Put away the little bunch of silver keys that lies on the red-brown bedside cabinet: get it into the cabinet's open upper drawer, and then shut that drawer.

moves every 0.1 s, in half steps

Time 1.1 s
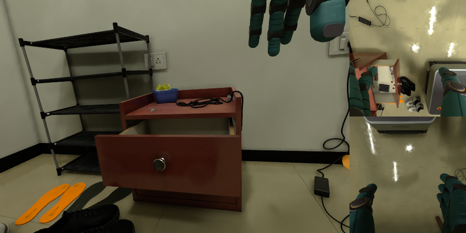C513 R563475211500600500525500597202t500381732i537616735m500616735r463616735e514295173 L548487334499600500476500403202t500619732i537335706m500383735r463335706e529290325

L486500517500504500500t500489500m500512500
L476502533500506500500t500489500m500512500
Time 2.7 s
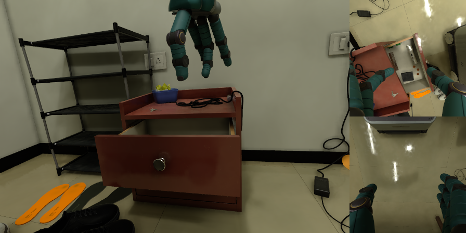C513 R563475211500600500524500597202t500381732i537616735m500616735r463616735e514295173 L512498390500600500442500418104t500576732i537336707m500444735r463336707e498300372

L447510574501512499500t500490500m500512500
L448510575501512499500t500490500m500512500
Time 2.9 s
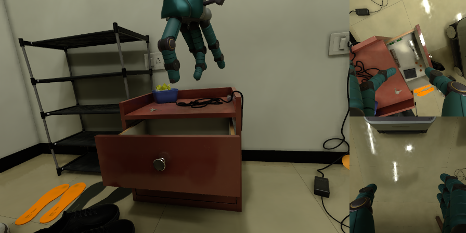C513 R563475211500600500525500597202t500381732i537616735m500616735r463616735e514295173 L508499396500600500439500421094t500572732i537336707m500449735r463336707e492302378

L448510575501512499500t500488500m500513500
L447510577501512499500t500488500m500513500
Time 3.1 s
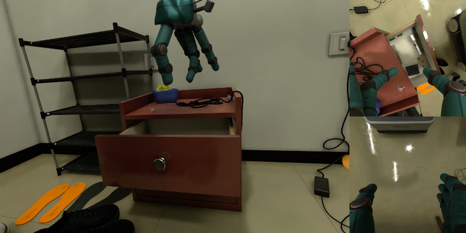C513 R563475211500600500524500597202t500381732i537616735m500616735r463616735e514295173 L501501406500600500434500425077t500564732i537336707m500459735r463336707e485304383

L448508575503512497500t500488500m500511500
L448508575503512497500t500488500m500506500
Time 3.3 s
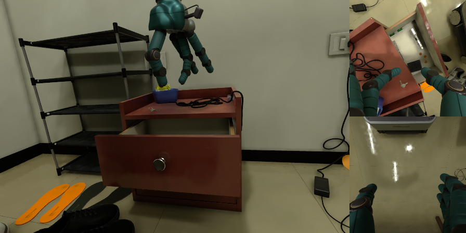C513 R563475211500600500524500597202t500381732i537616735m500616735r463616735e514295173 L496502414500600500431500428063t500557732i537336707m500466735r463336707e478307388

L448508575503512497500t500488500m500504500
L448510575501514499500t500488500
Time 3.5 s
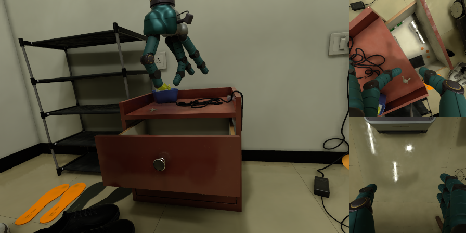C513 R563475211500600500524500597202t500381732i537616735m500616735r463616735e514295173 L491503422500600501427500432054t500550732i537336707m500468735r463336707e470309392

L448510575501514499500t500488500
L449512574503512497500t500488500
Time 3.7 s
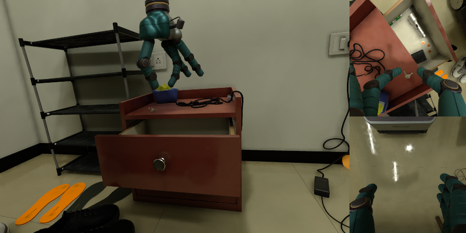C513 R563475211500600500524500597202t500381732i537616735m500616735r463616735e514295173 L487505428500600500424500435048t500545732i537336707m500468735r463336707e463313395

L452516568503510497500t500498500m500503499
L458520557503510497500t500493498i500504504m500513496r500504504
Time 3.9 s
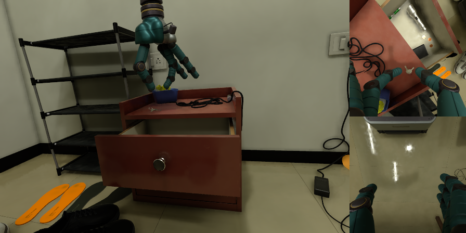C513 R563475211500600500525500597202t500381732i537616735m500616735r463616735e514295173 L481507437500600500421500439042t500540732i537336707m500470734r463336707e456317398

L466522548503510497500t500495500i500501500m500499500r500501500
L472526540503508497500t500495499i500501501m500503499r500501501
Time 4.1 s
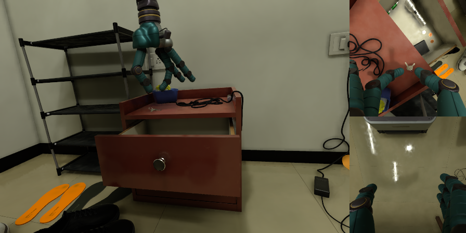C513 R563475211500600500524500597202t500381732i537616735m500616735r463616735e514295173 L478510442501600500418501443034t500536731i537341711m500473733r463341711e450322399

L475530537503506497500t500498501i500495495m500493502r500495495
L479528530503506497500i500494494r500494494
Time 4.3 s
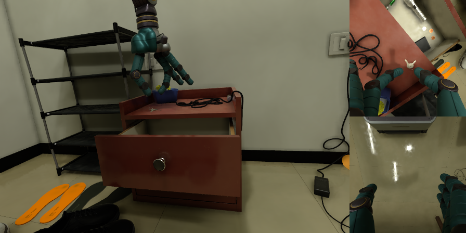C513 R563475211500600500524500597202t500381732i537616735m500616735r463616735e514295173 L475514446501600500417501445035t500535732i537339710m500471734r463339710e447327400

L483522523504506499500
L490512513t500499500i500494495r500494495
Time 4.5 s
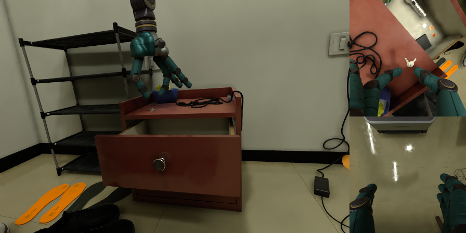C513 R563475211500600500524500597202t500381732i537616735m500616735r463616735e514295173 L474516448501600500416501446038t500535732i537341711m500469734r463341711e444331400

Li500494494m500499500r500494494
Li500494494r500494494
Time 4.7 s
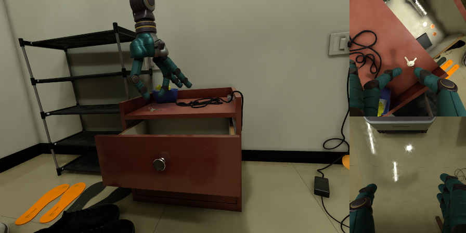C513 R563475211500600500524500597202t500381732i537616735m500616735r463616735e514295173 L474517448502600500415502447038t500535732i537338709m500469735r463338709e444332400

Li500496496r500496496
L499496499500500500500i500497497r500496497
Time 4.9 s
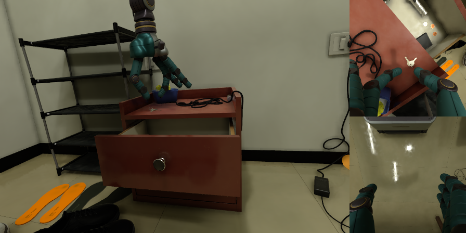C513 R563475211500600500524500597202t500381732i537616735m500616735r463616735e514295173 L473517448502600501416502446038t500535732i537340710m500469735r463340710e444332400

hold
L497500497
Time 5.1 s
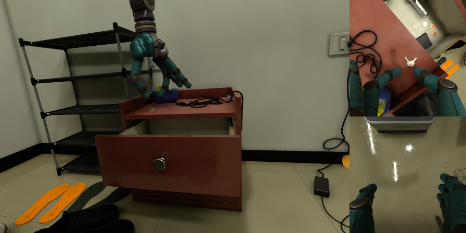C513 R563475211500600500525500597202t500381732i537616735m500616735r463616735e514295173 L474517448502600501416502447038t500535732i537341711m500468735r463337707e444332400

L494510494500502500500
L490522490500504500500
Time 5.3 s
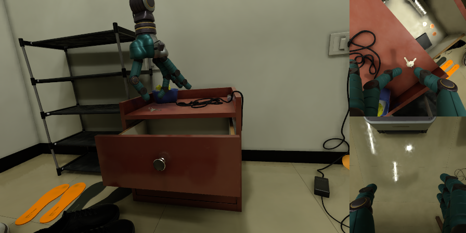C513 R563475211500600500525500597202t500381732i537616735m500616735r463616735e514295173 L473518448501600501415502447038t500535732i537341711m500468735r463336707e444333400

L489530492i500496496
L491530494501502499500
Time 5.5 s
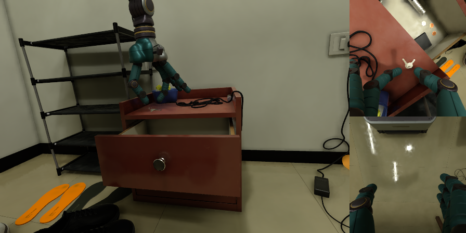C513 R563475211500600500525500597202t500381732i537616735m500616735r463616735e514295173 L472522447501600500414501448038t500535732i537342712m500468735r463336707e444336400

L494524494
L497516497i500496496
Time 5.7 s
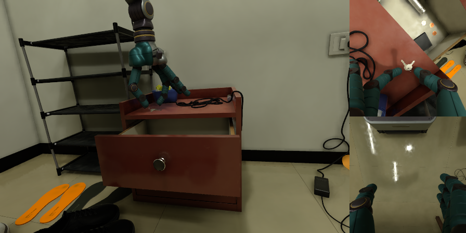C513 R563475211500600500525500597202t500381732i537616735m500616735r463616735e514295173 L472525447502600500414502449038t500535732i537343713m500468735r463336707e443339400

L499512499i500496496
L499512499i500496496
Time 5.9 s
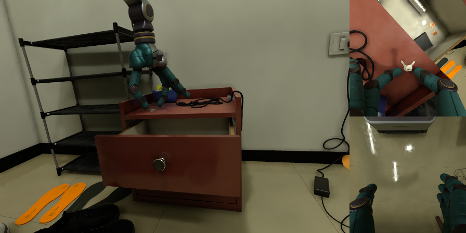C513 R563475211500600500525500597202t500381732i537616735m500616735r463616735e514295173 L472526446502600500414502449038t500535732i537344714m500468735r463336707e443341399

L500512500i500492493
L500510500
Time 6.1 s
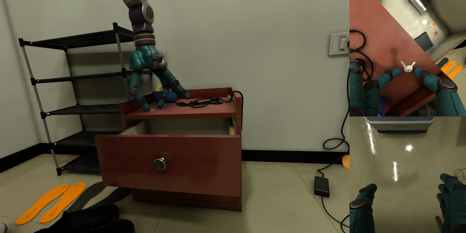C513 R563475211500600500524500597202t500381732i537616735m500616735r463616735e514295173 L472528447502600500414502448038t500534732i537343713m500468735r463336707e443343399

L499512499
L499514499i500494494
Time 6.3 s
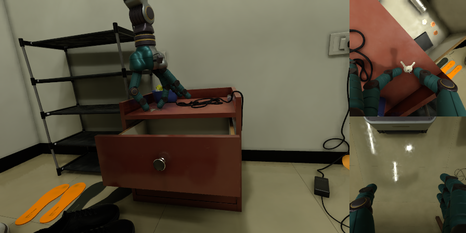C513 R563475211500600500524500597202t500381732i537616735m500616735r463616735e514295173 L472529447501600500414501448037t500534731i537339710m500468735r463336707e443344399

hold
Lt500502501i500495496
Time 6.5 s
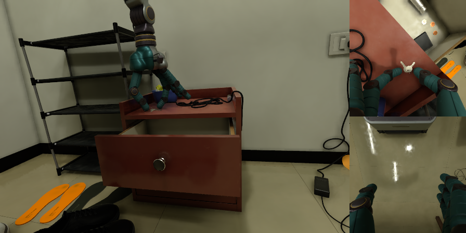C513 R563475211500600500525500597202t500381732i537616735m500616735r463616735e514295173 L471529447500600500414500448036t500534731i537340711m500469734r463336707e444345398

Li500494494
L499512499503502497500i500496496
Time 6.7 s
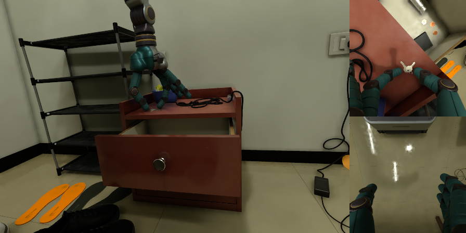C513 R563475211500600500525500597202t500381732i537616735m500616735r463616735e514295173 L472529447500600500414500448036t500534731i537336706m500469734r463336707e444345398

L499514499t500502502i500499499
L499520499m500499501
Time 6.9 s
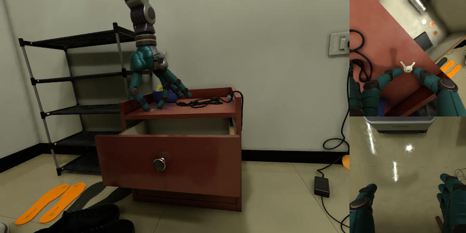C513 R563475211500600500525500597202t500381732i537616735m500616735r463616735e514295173 L472529447500600500414500449036t500534731i537335706m500469734r463336707e445345398

L499524499
Lm500498501
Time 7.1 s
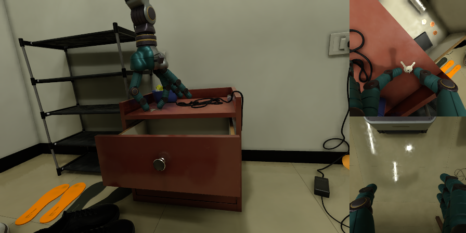C513 R563475211500600500525500597202t500381732i537616735m500616735r463616735e514295173 L472529447500600500414500448036t500534731i537335706m500469734r463336707e445345398

Lt500502502
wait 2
L497512497t500502503m500497502
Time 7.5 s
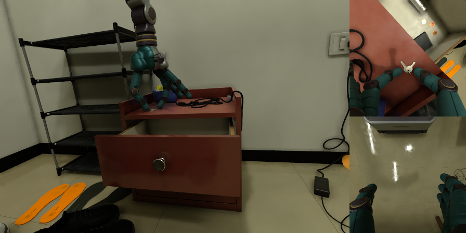C513 R563475211500600500525500597202t500381732i537616735m500616735r463616735e514295173 L472529447500600499414499448036t500534731i537335706m500469734r463336707e445345398

L497500497
L497488497m500497501e483488506
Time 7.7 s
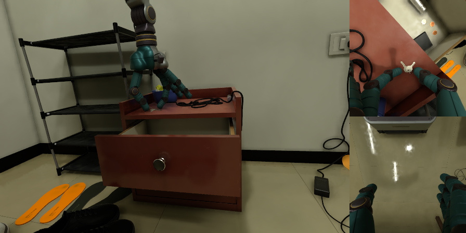C513 R563475211500600500524500597202t500381732i537616735m500616735r463616735e514295173 L472529447500600500414500449037t500534732i537335706m500469735r463336707e445344398

L497482497
L497486500t500501500m500501499
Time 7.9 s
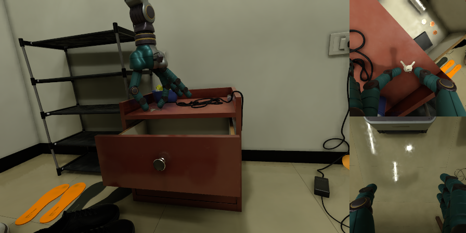C513 R563475211500600500524500597202t500381732i537616735m500616735r463616735e514295173 L471527447501600501414501449041t500536734i537336706m500467735r463336707e443342399

L499500501t500499498
L497512503
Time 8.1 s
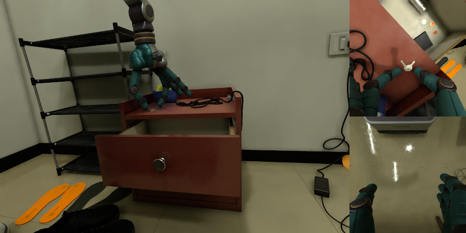C513 R563475211500600500525500597202t500381732i537616735m500616735r463616735e514295173 L471527447501600501414502449040t500536733i537336706m500467735r463336707e443342399

L499518501
L499520499
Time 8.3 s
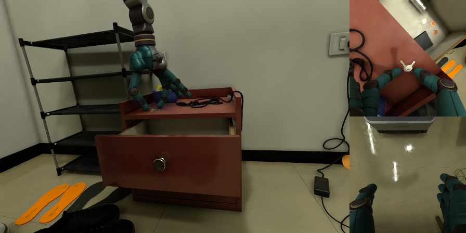C513 R563475211500600500525500597202t500381732i537616735m500616735r463616735e514295173 L471529447501600500414501449038t500534731i537336706m500467735r463336707e442344399

L500526500
hold
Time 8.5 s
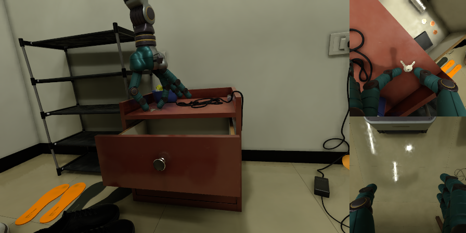C513 R563475211500600500525500597202t500381732i537616735m500616735r463616735e514295173 L471529447500600500414500449038t500534731i537336706m500468734r463336707e443346398

Li500501501m500503500r500501501
L497526497t500496500i500507506m500507499r500505504
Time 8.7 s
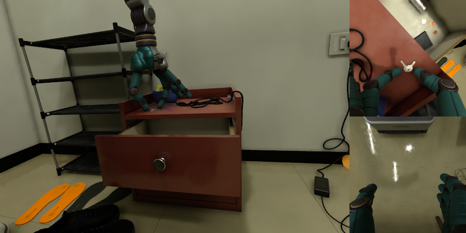C513 R563475211500600500525500597202t500381732i537616735m500616735r463616735e514295173 L471529447500600500414500449038t500535731i537336706m500469734r463336707e443346398

Lt500493499i500510508m500512497r500510508
Lt500490497i500510508m500515495r500510508
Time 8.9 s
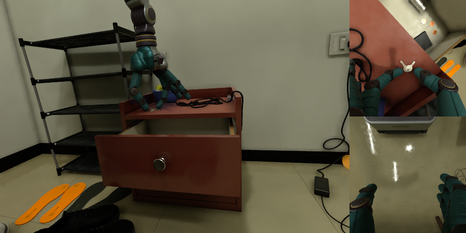C513 R563475211500600500525500597202t500381732i537616735m500616735r463616735e514295173 L471529447499600499414499448030t500533730i537341711m500474733r463341711e444346398

Lt500484496i500510508m500522492r500510508
Lt500482495i500510507m500522491r500510507
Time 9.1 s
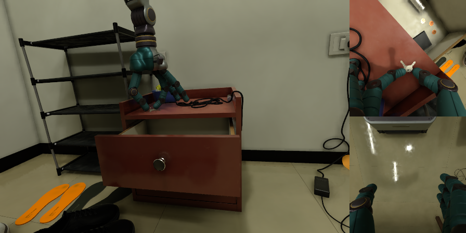C513 R563475211500600500524500597202t500381732i537616735m500616735r463616735e514295173 L470530447499600499414498448015t500528728i537347716m500485729r463347716e444347398

Lt500484496i500511507m500517493r500511507
Lt500489498i500511507m500511496r500511507
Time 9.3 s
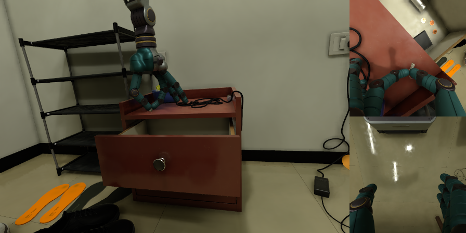C513 R563475211500600500524500597202t500381732i537616735m500616735r463616735e514295173 L471530447499600499414499449000t500520725i537352720m500492726r463352719e443347398

Lt500494501i500511507m500508498r500511507
Li500511506m500509497r500511506
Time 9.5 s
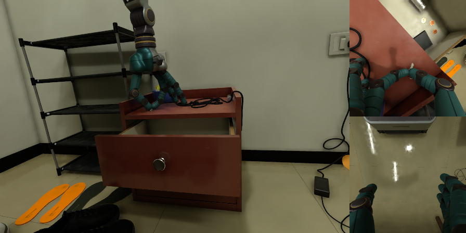C513 R563475211500600500524500597202t500381732i537616735m500616735r463616735e514295173 L470530447500600500414500449000t500518725i537361725m500491728r463361725e443347398

Lt500492500i500510505m500512495r500510505
Lt500490499i500508504m500514494r500508504
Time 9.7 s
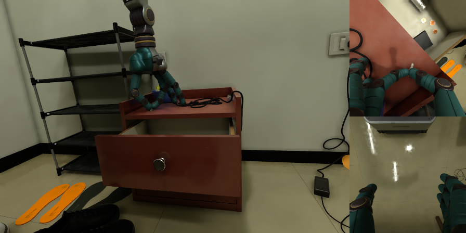C513 R563475211500600500524500597202t500381732i537616735m500616735r463616735e514295173 L470530447500600500414500449000t500517726i537365727m500492728r463366727e443346398

Lt500489498i500507504m500516493r500507503
hold
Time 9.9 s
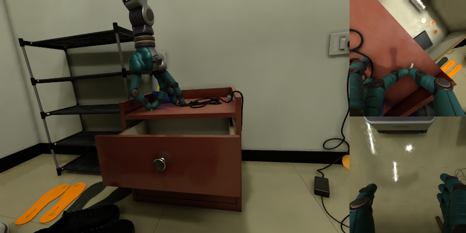C513 R563475211500600500524500597202t500381732i537616735m500616735r463616735e514295173 L470530447501600500414501449000t500517727i537369729m500491729r463370729e442346398

Lt500488497i500506503m500518492r500505502
L504514499
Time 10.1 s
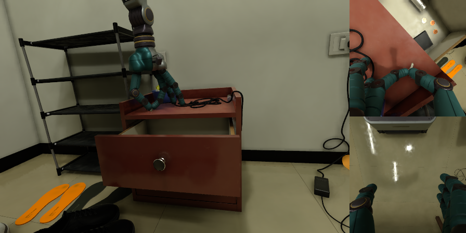C513 R563475211500600500524500597202t500381732i537616735m500616735r463616735e514295173 L470530447501600500414501449000t500517727i537370730m500492729r463372730e442346398

L506508497
L506500497t500487496i500504502m500519491r500503502
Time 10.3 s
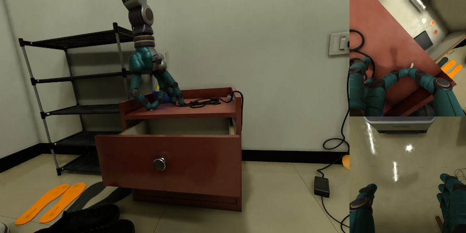C513 R563475211500600500525500597202t500381732i537616735m500616735r463616735e514295173 L471529447501600500414501449000t500517727i537372731m500492730r463373731e442345399

L504492499
L503480497t500486495m500520490
